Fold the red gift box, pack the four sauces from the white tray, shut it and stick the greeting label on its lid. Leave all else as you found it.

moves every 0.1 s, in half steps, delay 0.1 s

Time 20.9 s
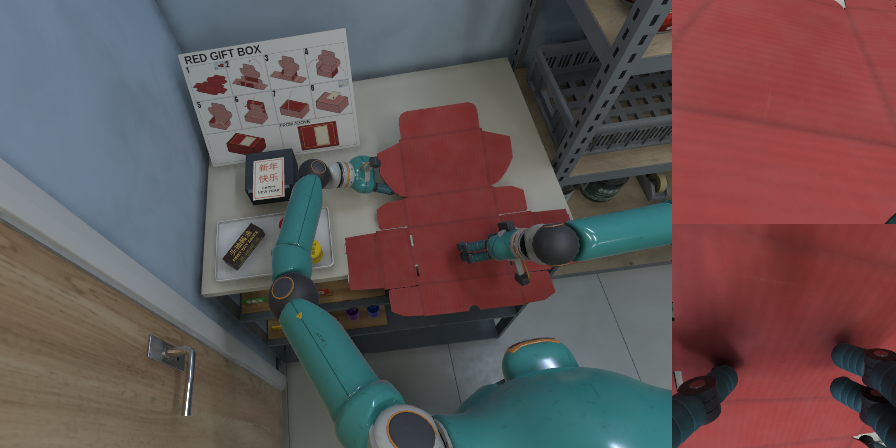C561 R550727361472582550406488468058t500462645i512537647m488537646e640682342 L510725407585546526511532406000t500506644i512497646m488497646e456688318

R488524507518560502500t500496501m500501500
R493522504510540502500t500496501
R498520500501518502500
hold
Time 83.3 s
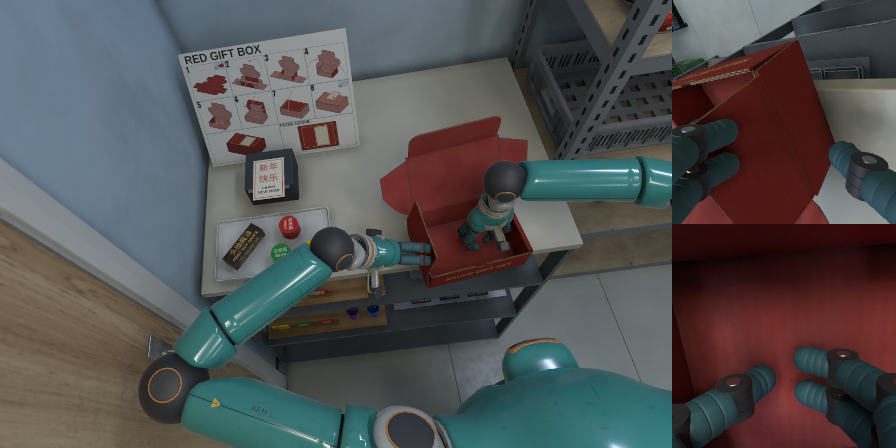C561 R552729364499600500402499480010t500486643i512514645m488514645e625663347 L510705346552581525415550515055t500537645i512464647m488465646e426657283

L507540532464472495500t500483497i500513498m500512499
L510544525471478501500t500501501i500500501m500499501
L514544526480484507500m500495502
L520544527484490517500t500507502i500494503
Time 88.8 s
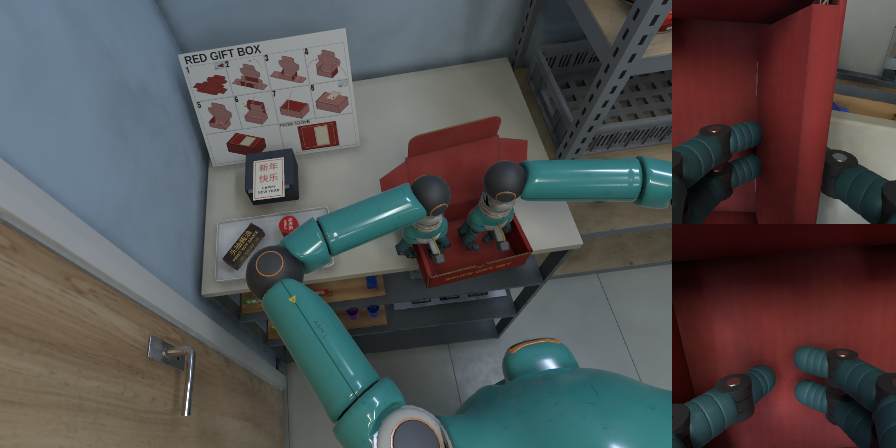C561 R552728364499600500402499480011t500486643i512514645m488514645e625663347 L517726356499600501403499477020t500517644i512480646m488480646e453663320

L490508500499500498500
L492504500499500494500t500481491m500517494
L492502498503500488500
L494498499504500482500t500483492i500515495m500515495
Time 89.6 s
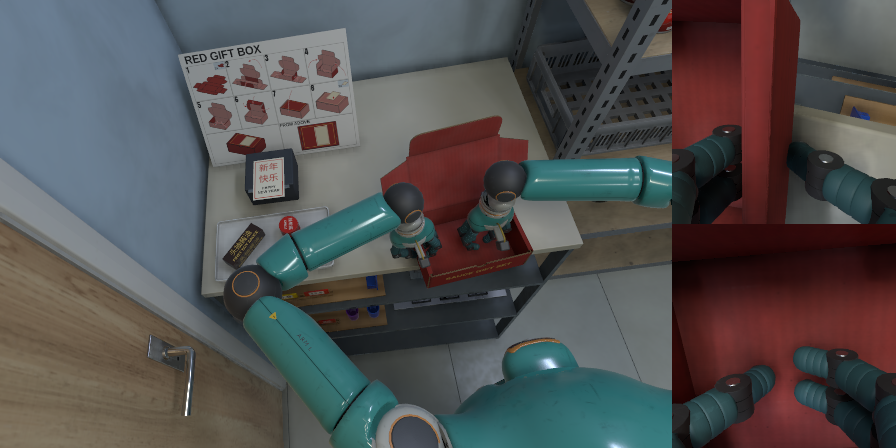C561 R552728364499600500402499480011t500486643i512514645m488513645e625663347 L515725355518598505404519477004t500508642i512487645m488487645e443665311

L500492502501500494500i500514494m500515494
hold
Lt500485492i500515493
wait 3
R504516501500500498500 L500500502
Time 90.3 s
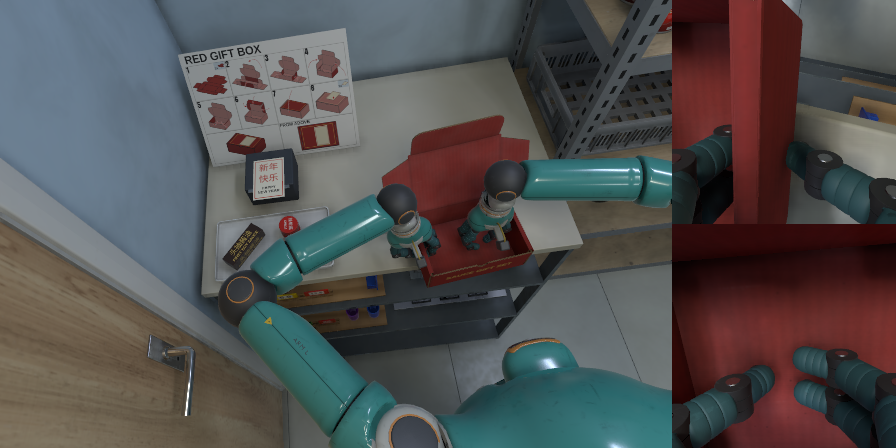C561 R552728364499600500402499480011t500486643i512513645m488513645e625663347 L515725355519598505405520477003t500508642i512488646m488488646e442665310

R501510504500500500500 L499502504
R495508513500502500500 L495502513500502498500
R490508524500504500500 L489500528500504498500e503494503
R485508537498506500500m500504501 L481500543500506500500
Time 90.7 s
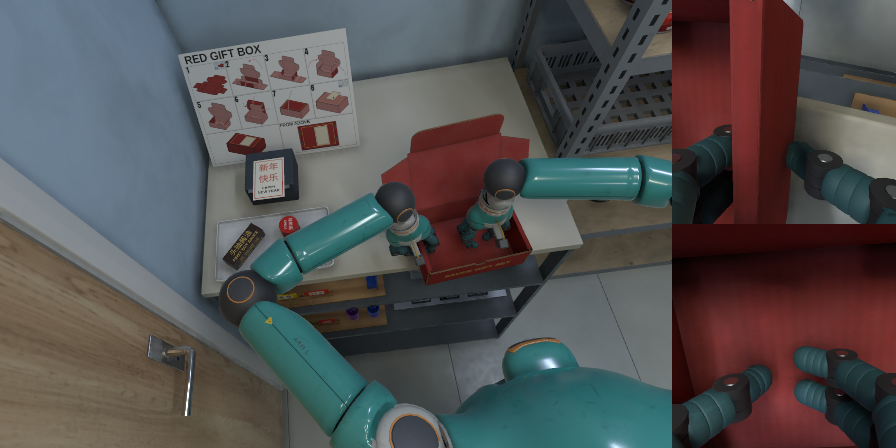C561 R550728367498600501402499481014t500483644i512514646m488514646e623663347 L513725360520598505404521480003t500508642i512488645m488488646e443665311

R481510547498508500500 L479500553500506500500
R478510548500508500500i500503501 L478502556498506500500
R478508548500508500500 L476498558500508500500t500484492i500515494m500516493
R478508548500508500500 L476498558500508500500
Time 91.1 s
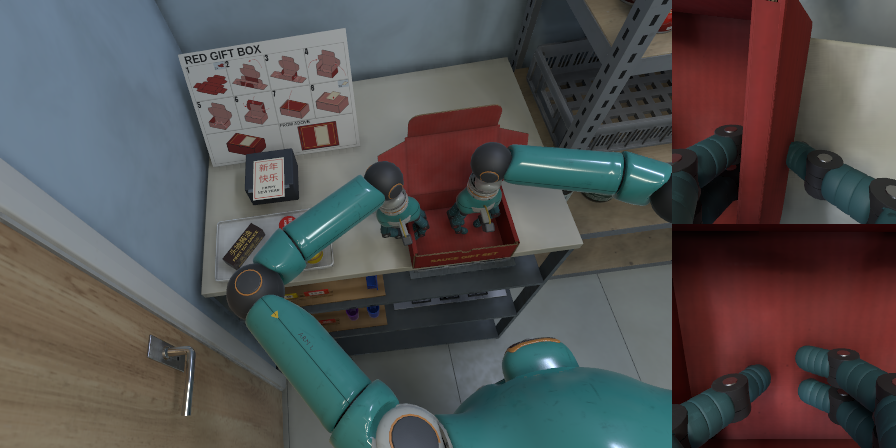C561 R546728377499600500401499486016t500483644i512516646m488516646e615664347 L509725370520598503403520485003t500509642i512489645m488487646e446666314

R478510548500508500500 L476500556500506500500
R482510539500508500500 L481500547502504500500
R489502530t500498501 L488500534502504500500i500512495m500518492
R498464518t500491502i500509502m500508502 L493500519
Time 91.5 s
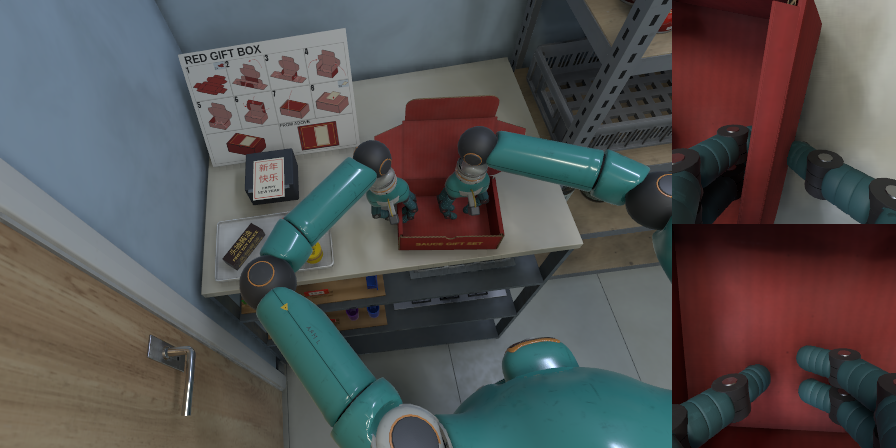C561 R543727386499600500400499491018t500482645i512517646m488517646e607665346 L505725381520598502403520489003t500509643i512489645m488487646e451667318

R506420508498502500500t500479502i500519502m500519502e502452500
R508404502494516509500t500473500i500525500m500526500e516450500 Li500514494m500516492
R502422499487532520500t500478499i500523499m500523499e527472500
R496448499481548528500m500514499e540494503
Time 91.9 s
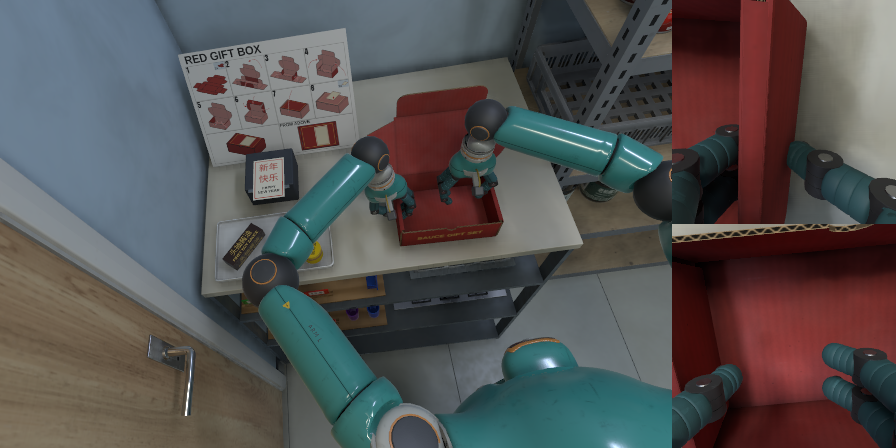C561 R543710386491600496400492503065t500457646i512539647m488540647e610656346 L505724381520598503403520489003t500509643i512489646m488488646e451667318

R490476498476560533500i500507499e552516506
R489488495475564537500e563528505
R487486495474562539500e566530499
R483492494468560540500e560538498
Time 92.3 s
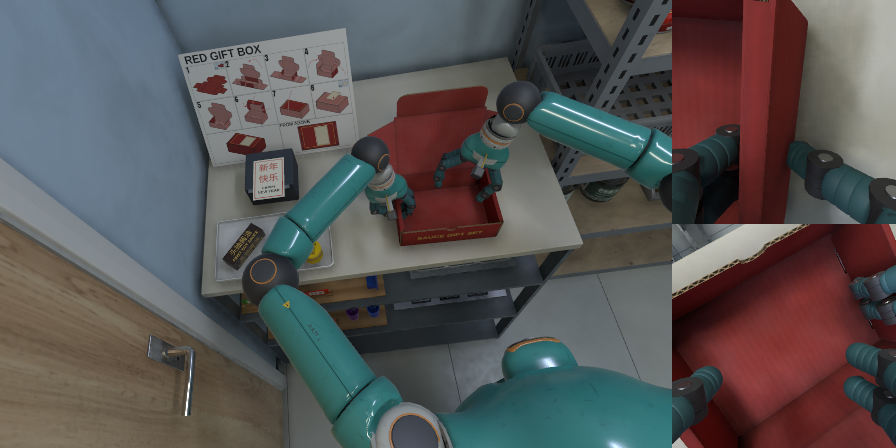C561 R540705385461591490419470550076t500453645i512546647m488546647e623660347 L505724381520598503403520489003t500509643i512489646m488488646e451667318

R479500495462556540500
R474500498457550543500
R470500497454544545500
R466506496452538546500
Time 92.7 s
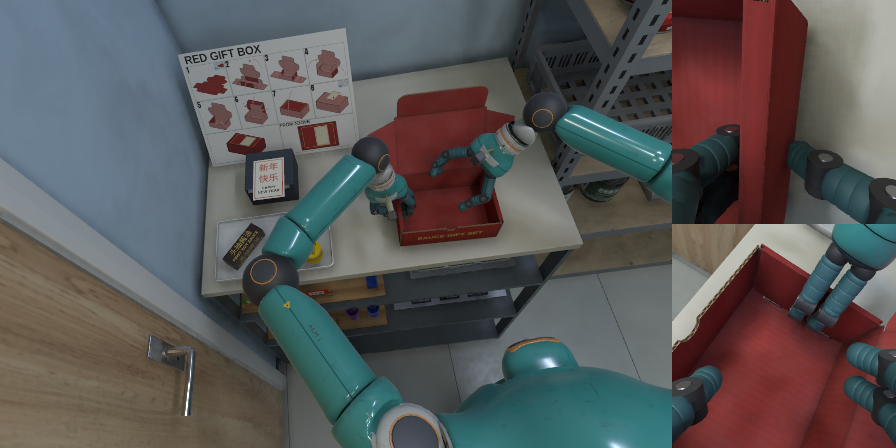C561 R533705384426566486460474588076t500452645i512546647m488546647e633673345 L505725381520598503403520489003t500509643i512489646m488488646e451667318

R464506495450534548500
R464508495449534549500
R460508497454532547500
R444510495471520534500e478562482
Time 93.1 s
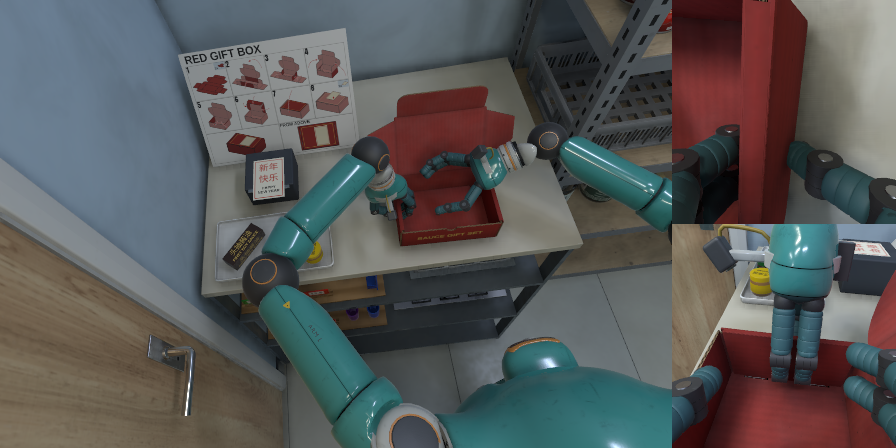C561 R525706383407534489486496599076t500452645i512546647m488546647e635692340 L505725381520598503403520489003t500509643i512489646m488488646e451667318

R426510491489506520500e450534494
R422508490498500510500e438516502
R430510491
R452514495 L500502500
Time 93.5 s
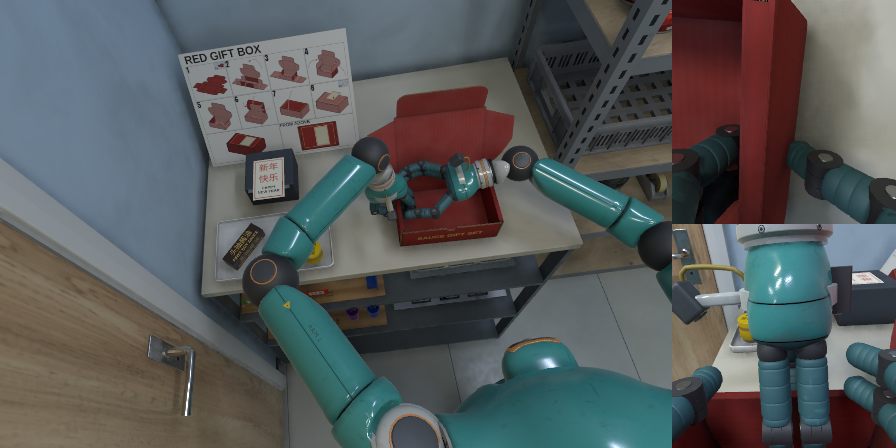C561 R509707381403524489489500599076t500452645i512546647m488546647e623697340 L505725381520598503403520489003t500509643i512489646m488488646e451667318

R472522497 L500506500
R490526500 L500508500
R498526500 L500508500
R500524500 L500512500
